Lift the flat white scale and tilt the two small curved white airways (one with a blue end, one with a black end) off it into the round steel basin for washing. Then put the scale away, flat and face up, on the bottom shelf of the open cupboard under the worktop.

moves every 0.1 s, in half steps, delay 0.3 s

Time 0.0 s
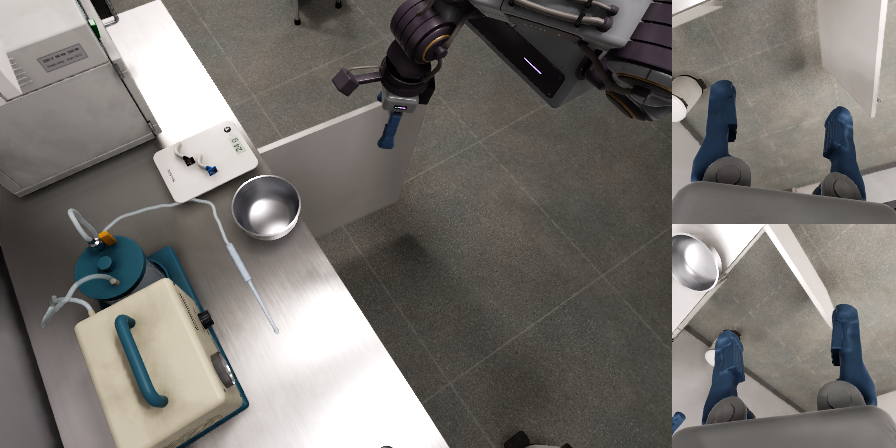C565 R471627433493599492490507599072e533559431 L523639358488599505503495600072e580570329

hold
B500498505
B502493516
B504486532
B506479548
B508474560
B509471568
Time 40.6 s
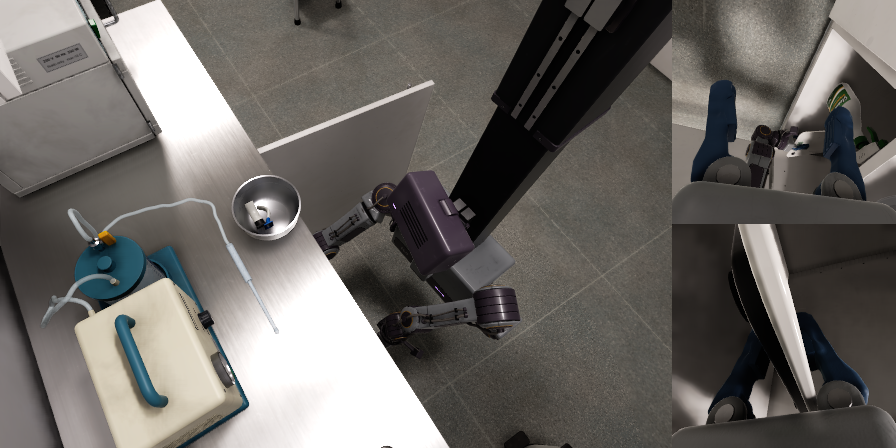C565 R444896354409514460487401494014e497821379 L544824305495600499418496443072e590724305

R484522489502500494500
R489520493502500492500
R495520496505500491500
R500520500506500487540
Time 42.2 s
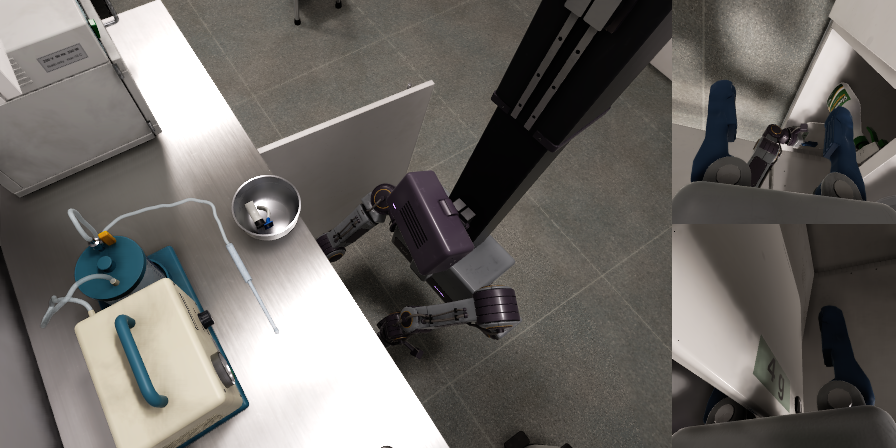C565 R438905350412526461476403490054e502828381 L544824305495600500418496443072e590724305

R546500529
R551500533
R555500536
R555498536
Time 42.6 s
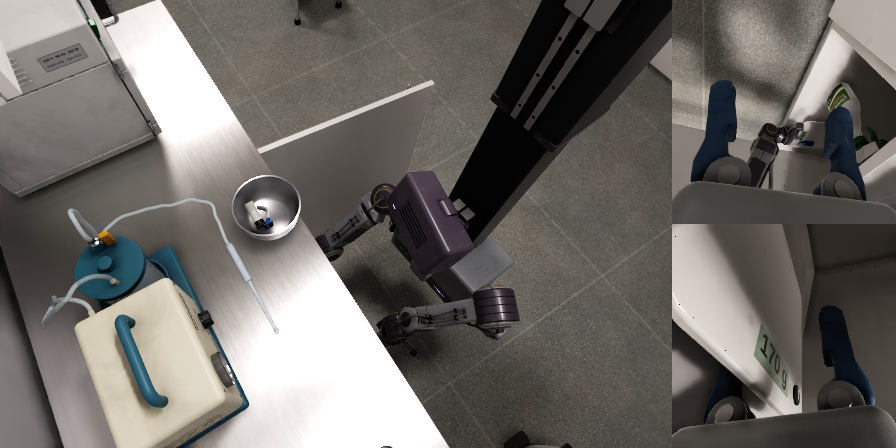C565 R442904352412526461476403490054e501826380 L544824305495600500418496443072e590724305

R558494537
R560488537
R564478538
R564472540
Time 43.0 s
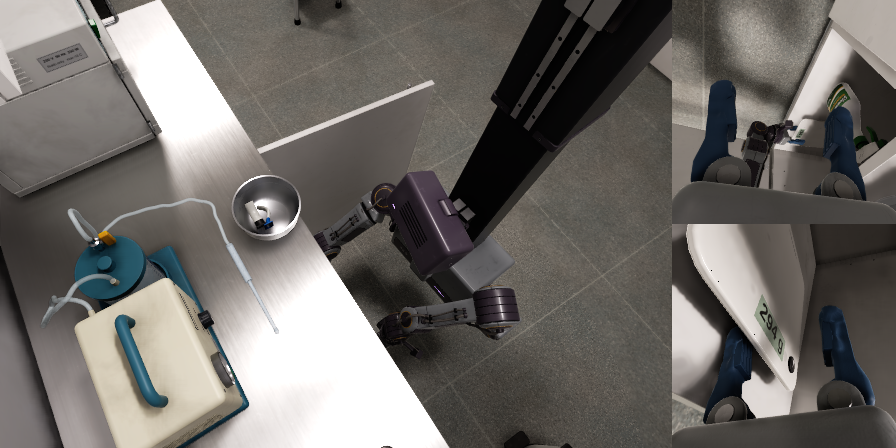C565 R451904358412526461476403490054e499824380 L544824305495600500418496443072e590724305

R555470534
R542474528
R524484517
R512492509
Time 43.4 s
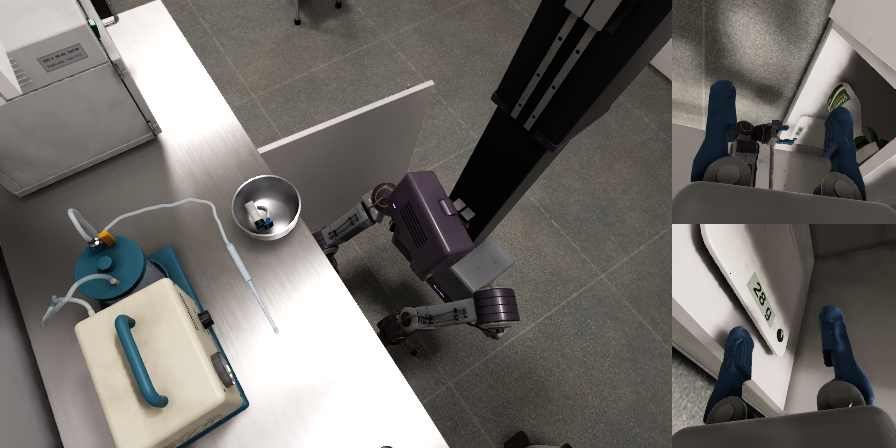C565 R460902363412526461476404490054e496821380 L544824305495600500418496443072e590724305

hold
hold
hold
hold
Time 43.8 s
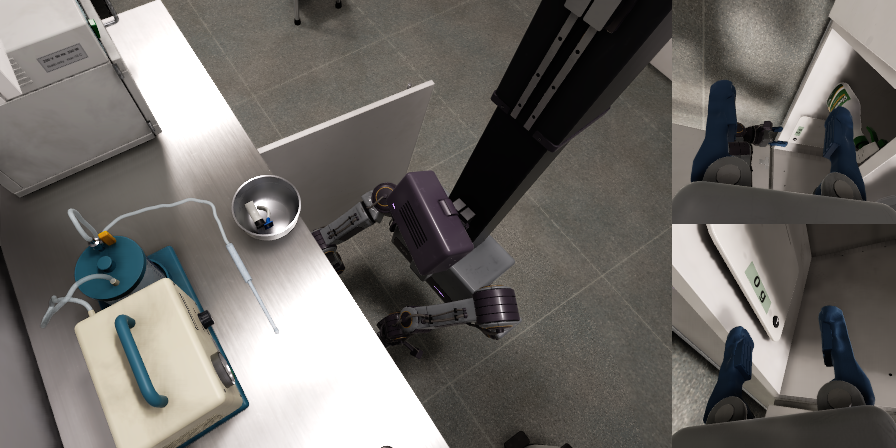C565 R466898367412526461476403490054e495819380 L544824305495600500418496443072e590724305

hold
R502500499
R502502499
hold
R502502501
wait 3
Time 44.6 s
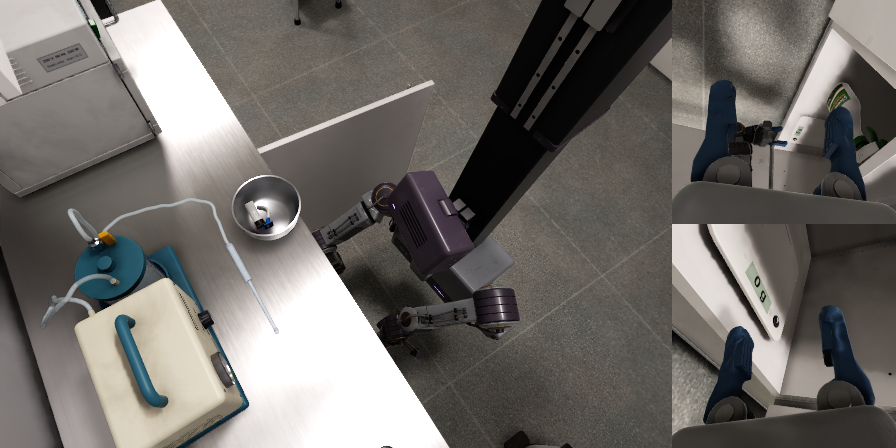C565 R466898367412526461476403490054e495819380 L544824305495600500418496443072e590724305

hold
hold
hold
hold
